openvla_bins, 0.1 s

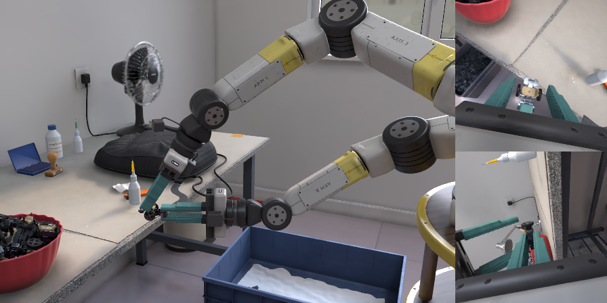R -147 146 1088, -100 -1 1, -1 96 28, 12. L -185 114 1079, -55 80 24, 1 -28 96, 62. Camera 507, 0 -96 -29

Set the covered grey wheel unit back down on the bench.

128 128 128 128 128 128 21 130 128 128 128 128 128 143
